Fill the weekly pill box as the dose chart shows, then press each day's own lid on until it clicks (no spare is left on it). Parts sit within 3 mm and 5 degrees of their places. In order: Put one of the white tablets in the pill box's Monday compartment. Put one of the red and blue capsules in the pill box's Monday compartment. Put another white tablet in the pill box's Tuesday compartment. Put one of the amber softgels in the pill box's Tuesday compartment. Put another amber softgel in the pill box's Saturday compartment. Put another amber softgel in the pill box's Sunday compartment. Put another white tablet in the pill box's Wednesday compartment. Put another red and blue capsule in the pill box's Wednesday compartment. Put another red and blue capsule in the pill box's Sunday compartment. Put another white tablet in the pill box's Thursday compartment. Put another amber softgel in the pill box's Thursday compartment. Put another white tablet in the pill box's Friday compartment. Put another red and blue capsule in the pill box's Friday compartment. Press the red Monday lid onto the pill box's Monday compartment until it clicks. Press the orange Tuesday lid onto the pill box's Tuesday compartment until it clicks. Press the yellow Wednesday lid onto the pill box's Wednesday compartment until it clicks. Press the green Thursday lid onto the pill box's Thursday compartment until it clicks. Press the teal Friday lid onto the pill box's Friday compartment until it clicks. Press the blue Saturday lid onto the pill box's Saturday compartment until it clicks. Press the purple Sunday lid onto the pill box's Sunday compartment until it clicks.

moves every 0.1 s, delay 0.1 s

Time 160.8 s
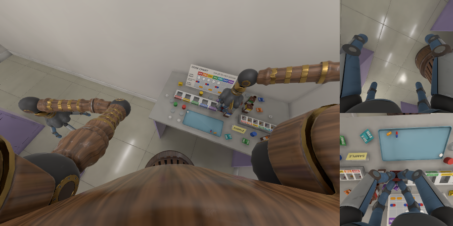C563 R595670346500600500462500593017t500482679i518500678m499519678r480500679e662542295 L332691322500600500567500574195t500610679i610500679m500390679r390500679e434636324

R551497494e509488466
R550500494e508492468
R549506494e508498471
R548512494e507505477
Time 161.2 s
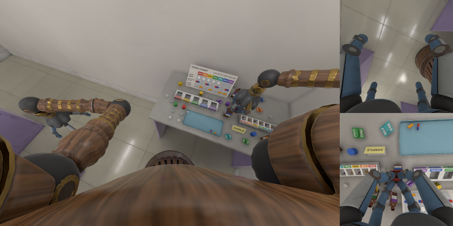C563 R617670344500600500462500593017t500482679i518500678m499519678r480500679e666536279 L332691322500600500567500574195t500610679i610500679m500390679r390500679e434636324

R544522495e507513483
R540530496e506521490
R536533495e505524495
R532532496e504523497
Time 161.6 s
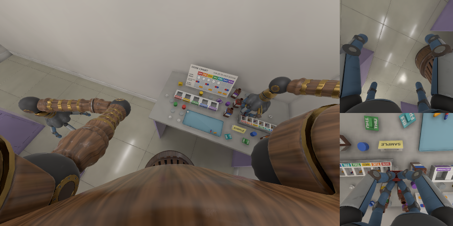C563 R637681342500600499462501593017t500482679i518500678m499519678r480500679e669541270 L331691322500600500567500574195t500610679i610500679m500390679r390500679e434636324

R523526496
R515519496
R507512498
R501508499
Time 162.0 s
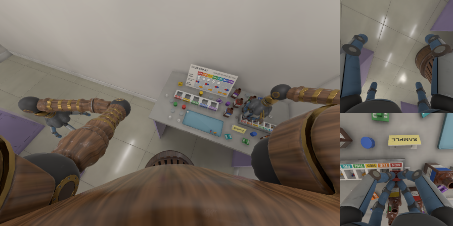C563 R646691341500600499462501593017t500482679i518500678m499519678r480500679e671550268 L331691322500600500567500574195t500610679i610500679m500390679r390500679e434636324

R498505499
R499504499
R499502499
R499501499
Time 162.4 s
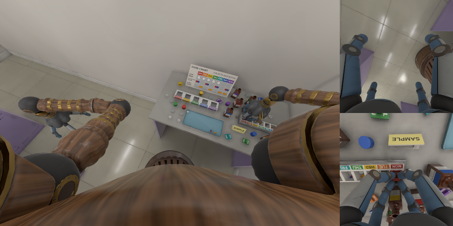C563 R646694341500600499462501593017t500482679i518500678m499519678r480500679e671553268 L331691322500600500567500574195t500610679i610500679m500390679r390500679e434636324

Rt500507496i492501496m502493496r510496494
hold
hold
hold
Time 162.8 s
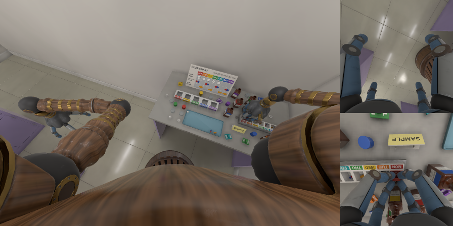C563 R646695341500600500462501593017t500482678i518500678m499519678r481500678e671553268 L331691322500600500567500574195t500610679i610500679m500390679r390500679e434636324

hold
R498498499
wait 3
R498502500500499500500
R498505501500498500500
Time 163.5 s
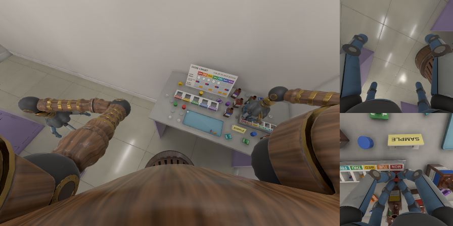C563 R646694341500600500462501593017t500482678i518500678m499519678r481500678e671553268 L331691322500600500567500574195t500610679i610500679m500390679r390500679e434636324

R498506500
R499506499
R499507499
R499510499e499508507
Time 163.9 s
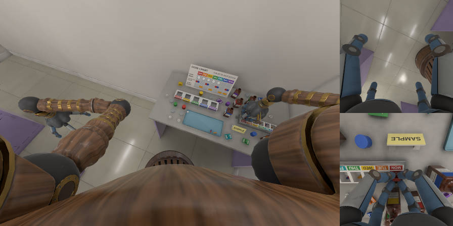C563 R645697341500600499461501592017t500482678i518500678m499519678r481500678e671555269 L331691322500600500567500574195t500610679i610500679m500390679r390500679e434636324

R499513499t500506497i491500496m501492496r509500496e499511507
R499517499e500512504
R499518499
R499517499
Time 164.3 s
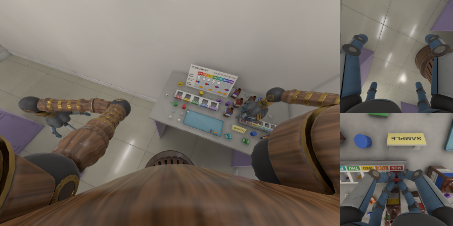C563 R647698342501600499461501592017t500482678i518500678m499519677r481500678e672556272 L332692322500600500567500574195t500610679i610500679m500390679r390500679e435636325

R500511498
R500505498
R499499499
R499495499
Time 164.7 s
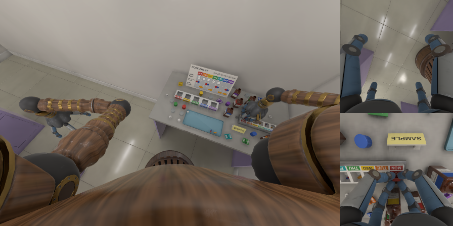C563 R646698342501600499461501592017t500482678i518500678m499519677r481501678e671556271 L332692322500600500567500574195t500610679i610500679m500390679r390500679e434636325

R499494499
hold
hold
hold
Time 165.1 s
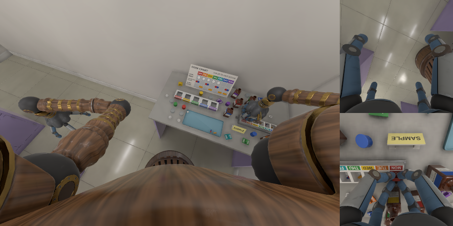C563 R645696341500600499461501592017t500482678i518499678m499519678r480501678e671554269 L331691322500600500567500574195t500610679i610500679m500390679r390500679e434636324

hold
Ri492501496r510498495
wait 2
R499501499
R499503499t500505498i494501497m501494497r508499496
Rt500502499i498500499m500498499r503500499
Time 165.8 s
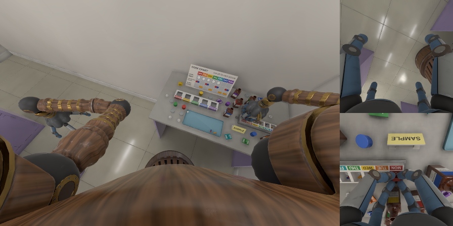C563 R645697341500600499461501592017t500482678i518499678m499519678r480501678e671555269 L331691322500600500567500574195t500610679i610500679m500390679r390500679e434636324

Rt500499500i501500500m500501500r499500500
Rt500498500i501500500m500501500
Rt500498500i502500500m500502500r498500500
Rt500498500i502500500m500502500r497500500
Rt500497500i503500500m500503500r497500500
Rm500501500
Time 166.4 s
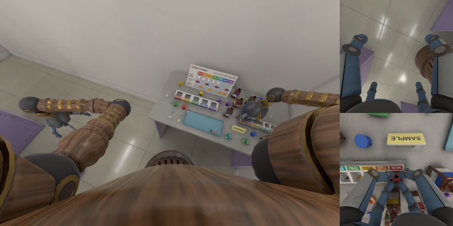C563 R645697341500600499461501592023t500479679i521499678m499522678r477501678e671555270 L331691322500600500567500574195t500610679i610500679m500390679r390500679e434636324

Rt500498500i502500500m501500500
hold
R499498499t500498500i502500500m500501500r499499500
R500490499500501500500m500501500
R503481501500504500500m500502500e499486500
R510470505500509500500t500499500i502501500r499500500e499479497
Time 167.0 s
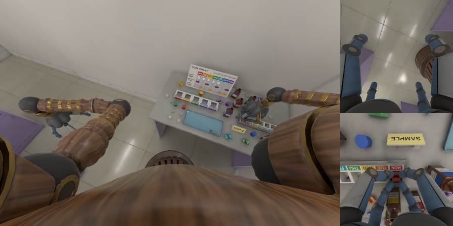C563 R645696341500600499461501592028t500476678i524499678m499523678r475500678e671554269 L331691322500600500567500574195t500610679i610500679m500390679r390500679e434636324

R517462508500514500500m501502500e499476492
R524461511500520500500m501501500e498478494
R530466515500525500500m501501501e498485498
R537481519500531500500m500501501e499498505
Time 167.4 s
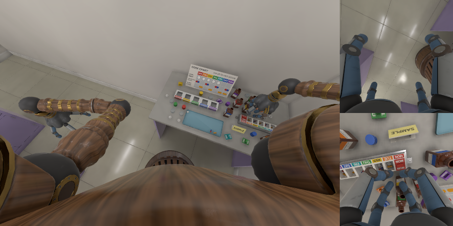C563 R653681345500600499481501598031t500475678i525500678m500525678r475500678e670544266 L331691322500600500567500574195t500610679i610500679m500390679r390500679e434636324

R543499521500536500500e500511512
R543512522501537500500
R542516521501535499500
R539519518500532499500e498525522
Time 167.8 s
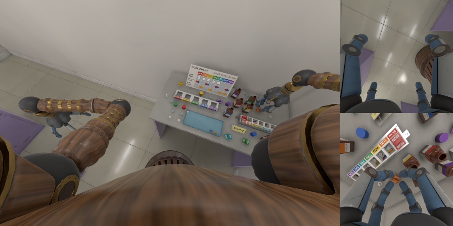C563 R671679354499600499532501595032t500475678i526500678m500526679r475500678e670547269 L331691322500600500567500574195t500610679i610500679m500390679r390500679e434636324

R533519516500528499500
R521517511501519499500
R510513505501509498500
R503508500501503498500
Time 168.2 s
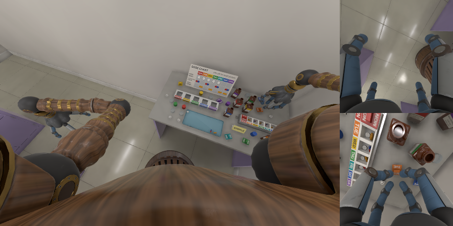C564 R685687361499600499568501574032t500475678i526500678m500526679r475500679e669557276 L331691322500600500567500574195t500610679i610500679m500390679r390500679e433636324

R501502500501501499500
hold
hold
hold
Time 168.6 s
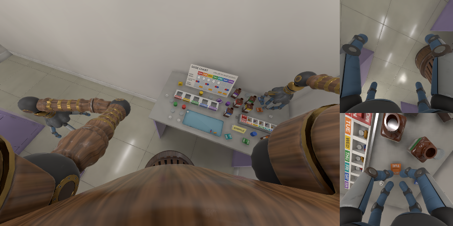C563 R686689362500600500570500571032t500475678i526500678m500526679r475500679e669559277 L331691322500600500567500574195t500610679i610500679m500390679r390500679e433636324

R499507497505500502500
R498515496509500504500
R499522495510500504500
R499523497508500503500e501525486
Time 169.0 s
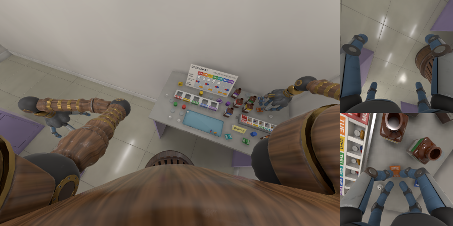C563 R686694362496600508570497571032t500475678i526500678m500526679r475500678e671563272 L331691322500600500567500574195t500610679i610500679m500390679r390500679e434636324

R499519498505500502500e499517495
R499512499t500502500i498500500m500497500r502500500
R499506499t500504500i496500500m500495500r504500500
R498502498t500504500m500495500
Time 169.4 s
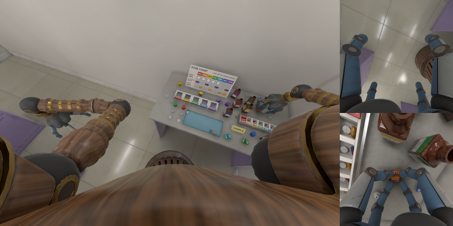C563 R686703362494599514570494571029t500476679i525500678m500525679r477500678e670572269 L331692322500600500567500574195t500610679i610500679m500390679r390500679e433636324

R499501498t500504500i496500500m500495500r502500501
R500502499t500499500i496500500m500495500r503499501
Ri496500500m500495500r503499501
Ri501500500m500494500r503499501
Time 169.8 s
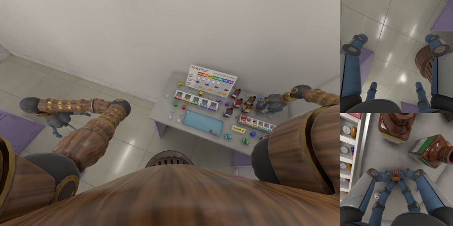C563 R686703362494599514570494571022t500478679i521500679m500519679r481500678e671572269 L331692322500600500567500574195t500610679i610500679m500390679r390500679e434636324

Rt500501500i498500499m500498499r499500500
R499503498t500505498i493500496m500494496r503500498
R500503495498500499500t500508497i487500494m500491494r507500496
R502502491495499498500t500507497i489500494
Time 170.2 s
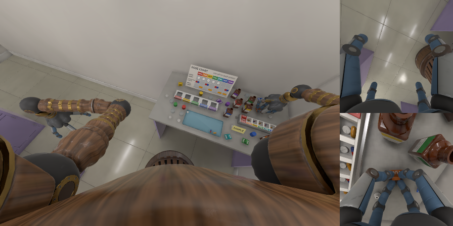C563 R686703362494599514570495571019t500479678i521500679m500517679r483500677e671572269 L331692322500600500567500574195t500610679i610500679m500390679r390500679e434636324

R503502489493499497500m501491495
R504501489493500496500t500504498i490500495m502491495r507498496
R503501489493500496500
R503501489494500497500t500503498i494501497m502494496r506498497e499502508
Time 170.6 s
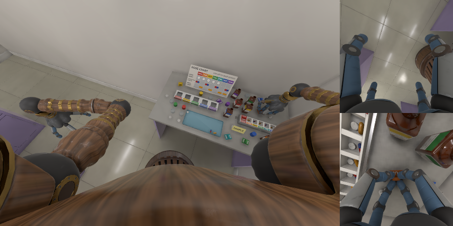C563 R688703358498600504569498572017t500480678i519499677m499516678r483501677e670570272 L331692322500600500567500574195t500610679i610500679m500390679r390500679e434636324

R502500492t500501499i498501499m501498499r502500499
Rt500499500i501501500m500501500r499500500
Ri502501500m500501500r498500500
Rt500498500i502501500m500502500r498500500
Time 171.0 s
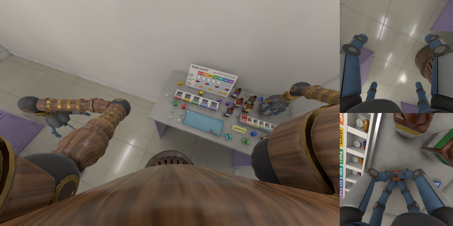C563 R689702355500600500569500572019t500479678i520498677m498517678r483502677e670568273 L331690322500600500567500574195t500610679i610500679m500390679r390500679e434636324

Rt500498500i503501500m500503500r497500500
R499500499t500497500i503501500m501504500r496499500
Rt500496500i503501500m501504501r497499500
R499498499t500496501
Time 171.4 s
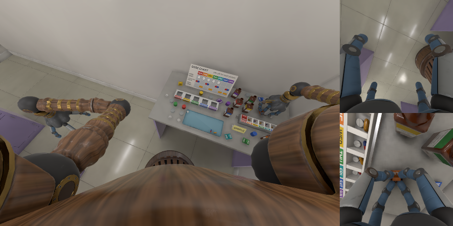C563 R689702355500600500569500572022t500477677i522498677m498519677r479501677e670568273 L331690322500600500567500574195t500610679i610500679m500390679r390500679e434636324

R499494499i502501501m500503502
R499487499i500500501m500503502
R499478499t500501501i500500501m500505501r498500501
R499473499i501500500m501504500r497500501
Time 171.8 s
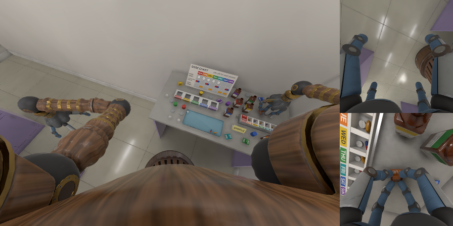C563 R688699355500600500569500572029t500474678i524499678m499522679r478501677e670567272 L331690322500600500567500574195t500610679i610500679m500390679r390500679e433636324

R500476499i501501500
R499483499t500499500r498499501e500489502
R499490499t500499500i501501501
Rr499499501
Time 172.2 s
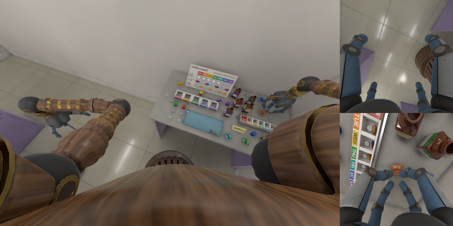C563 R689690355500600500569500572032t500475679i525500678m500526679r475500678e671561270 L331691322500600500567500574195t500610679i610500679m500390679r390500679e433636324

hold
hold
R499507500
R498515500
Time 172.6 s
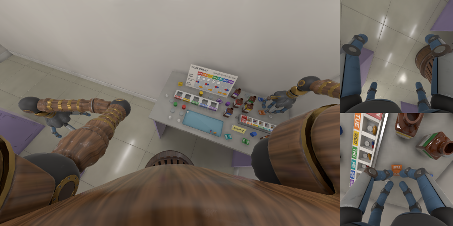C563 R689691355500600500569500572032t500474679i526500679m500526679r474500679e671560270 L331691322500600500567500574195t500610679i610500679m500390679r390500679e433636324

R498521500500499500500
R500522500
R499519499
R499512498t500502500i497500500m500497500r503500500
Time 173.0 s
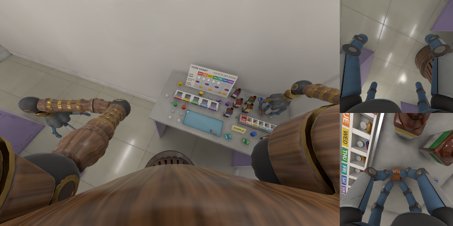C563 R688700355500600500569500573032t500474679i526500679m500526679r474500679e670567272 L331691322500600500567500574195t500610679i610500679m500390679r390500679e433636324

R499505498t500505500i495500500m500495500r506500500e499504506
Ri495500500
R499502499t500505500i495500500m500495500r505500500
Rt500505500i495500500m500495500
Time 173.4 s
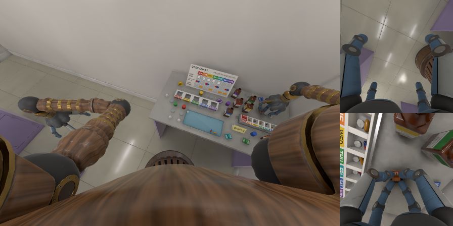C563 R689702356500600500569500573023t500479679i521500679m500522679r479500679e670568274 L331691322500600500567500574195t500610679i610500679m500390679r390500679e434636325

R499503499t500499500i499500500m500495500r500501500
Rt500501499i498500499m500498499r503500499
Rt500505497i493500496m501494496r508501496
Rt500509496i489501494m501491495r512501494
R498499499m500490495r511500494
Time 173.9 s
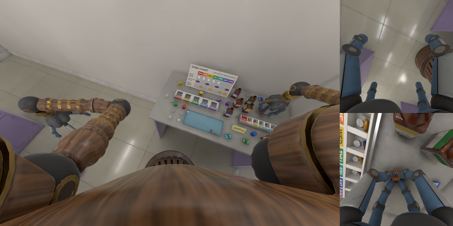C563 R689702356500600500569500573020t500479679i520499679m500519679r481500679e670569274 L332691322500600500567500574195t500610679i610500679m500390679r390500679e434636325

R499493499r510499495
R499485499r510498495
R499479498m501491495
R499480498
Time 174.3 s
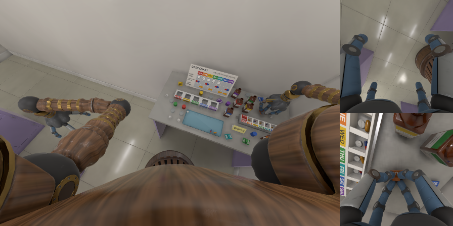C563 R688699355500600500569500573018t500481678i519500678m499518678r482501678e670567272 L331690322500600500567500574195t500610679i610500679m500390679r390500679e433636324

R499485499
R499492500e499494505
Ri490501495r510497495e499497506
hold
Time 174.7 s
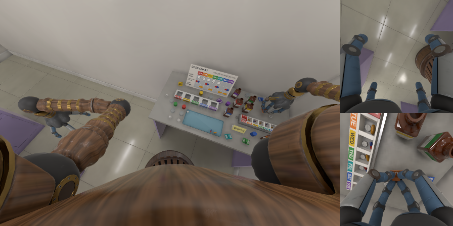C563 R688694355500600500569500573018t500481679i519499678m499518678r482501678e671563271 L331691322500600500567500574195t500610679i610500679m500390679r390500679e434636324

hold
hold
hold
R491496495500492500500i490502495m502491495r510496495
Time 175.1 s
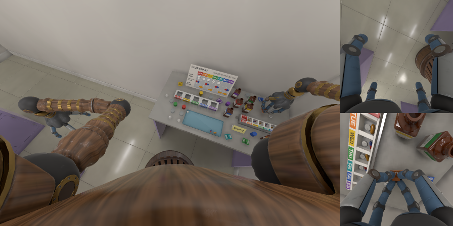C563 R688694355500600500569500573018t500481679i519499678m499518678r482501678e671562272 L331691322500600500567500574195t500610679i610500679m500390679r390500679e433636324

R483492490500483500500
R472487484500473500500
R464485480500464500500e502482485
R459485478500459500500e501480487
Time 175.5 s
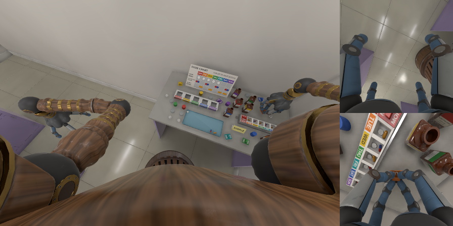C563 R681691352500600500549500587018t500481679i518500678m499518678r482500678e671559267 L331691322500600500567500574195t500610679i610500679m500390679r390500679e433636324

R457487477500458501500e500481489
R458496477499459501500e500489491
R463503480499462501500m503492496r510495495e500495497
R472511485499472501500
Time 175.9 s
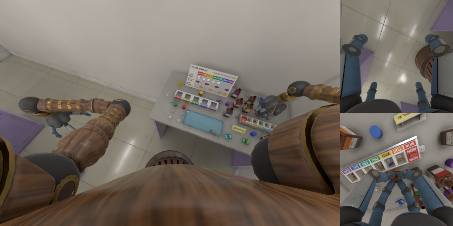C563 R664687342501600500488500599018t500481679i518500678m499518678r482500678e672550261 L331691322500600500567500574195t500610679i610500679m500390679r390500679e434636324

R481513490500482500500
R490512494500491501500
R497508497
R500505499500500500500
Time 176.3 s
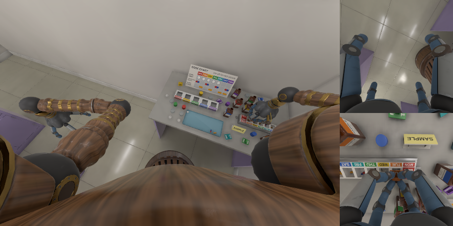C563 R655692338500600500458500591018t500481679i518500678m499518678r482500678e672553261 L331692322500600500567500574195t500610679i610500679m500390679r390500679e434636324

R499504499
R499502499
R499501499
hold
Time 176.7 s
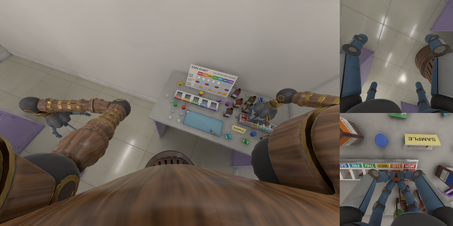C563 R655695338500600500458500591018t500481679i518500678m499518678r482500678e672554262 L331692322500600500567500574195t500610679i610500679m500390679r390500679e434636324

hold
hold
R499502499500499500500
R499506499500498500500
R499506499
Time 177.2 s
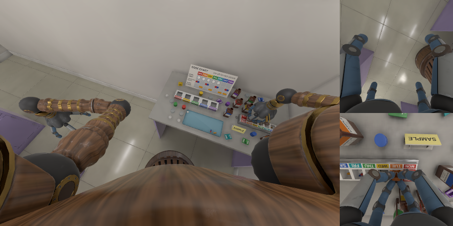C563 R655695338500600500458500591018t500481679i518500678m499518678r482500678e672555262 L331692322500600500567500574195t500610679i610500679m500390679r390500679e434636324

R500505499
R499507499
R499510499
R499515499i490500495m501491495r510500495e500510506
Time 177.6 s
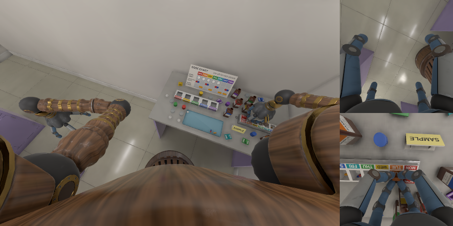C563 R655698338500600500457500590018t500481679i518500678m499518678r482500678e672557262 L331692322500600500567500574195t500610679i610500679m500390679r390500679e434636324

R499518499
R499519499
R499518499
R499512499
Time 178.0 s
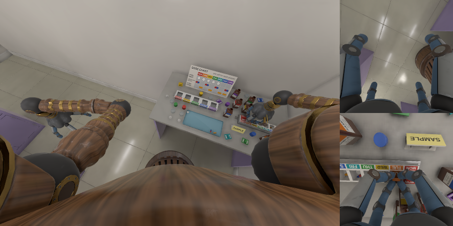C563 R657699339501600499457501590018t500481678i518500678m499518677r482501678e673559265 L332694323500600500567500574195t500610679i610500679m500390679r390500679e435636325

R499506499
R499500499
R499495499
R499494499
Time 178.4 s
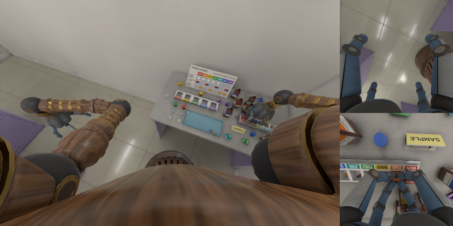C563 R656699338500600499457501590018t500481678i518499678m499519678r482501678e672558263 L331693322500600500567500574195t500610679i610500679m500390679r390500679e434636324

Ri492502496
hold
hold
hold
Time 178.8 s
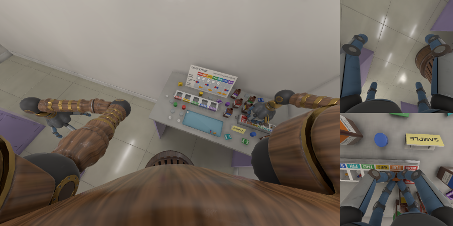C563 R655698338500600499457501590018t500481679i517498678m499518678r482501678e672557262 L331692322500600500567500574195t500610679i610500679m500390679r390500679e434636324

hold
hold
R498501499i492504497r510498495
R499503499t500505497i494503497m501493497r508499496
Rt500502499i498501499m500497499r503500499
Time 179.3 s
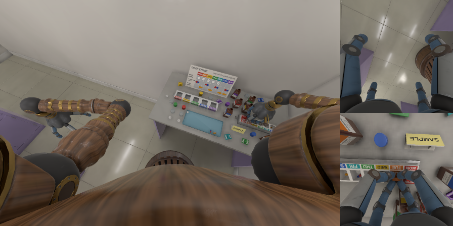C563 R655698338500600500457500590018t500481679i517499678m499519678r482501678e672557262 L331693322500600500567500574195t500610679i610500679m500390679r390500679e434636324

Rt500499500i501500500m500500499r499500500
Rt500498500i501500500m500501500r499500500
Rt500498500i502500500m500502500r498500500
Rt500497500i503500500m500502500r498500500
Rt500497500i504500500m500503500r496499500
Rt500497500m500502500
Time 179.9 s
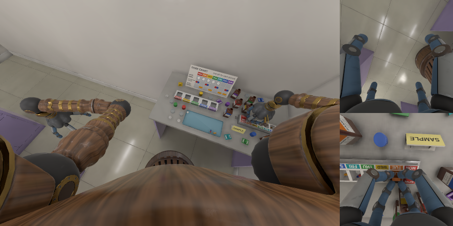C563 R655699338500600500457500590024t500478679i520498678m498521678r480502678e672558262 L331693322500600500567500574195t500610679i610500679m500390679r390500679e434636324

R499499499i501500500
Rr499500500
R499498500t500499500i501500500r499500500
R497491501
R494482503i502501500m501501500r498500500
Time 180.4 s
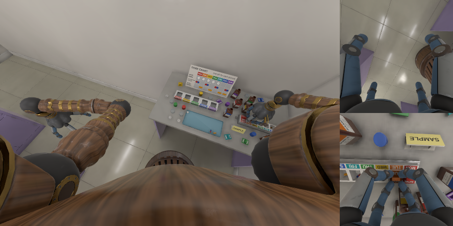C563 R655698338500600499457500590028t500475678i522498678m498523678r477501678e672558262 L331693322500600500567500574195t500610679i610500679m500390679r390500679e434636324

R485474509500499500500i502501500m501502500
R475469516500498500500i502501500e497481516
R468469521500497500500i502501501m501502501e495481524
R465471524500497500500r499499501e494484527
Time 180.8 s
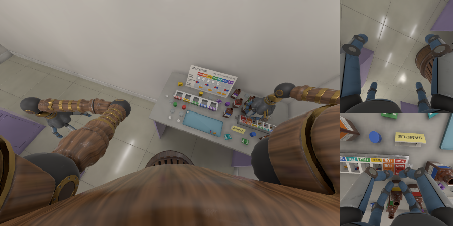C563 R647687343500600500455500589030t500475678i524499678m499524678r475501678e671552265 L331693322500600500567500574195t500610679i610500679m500390679r390500679e434636324

R463473525500497500500e493488529
R463473526500497500500e492490531
R461478526500497500500e491493533
R460482527500497500500e490497535
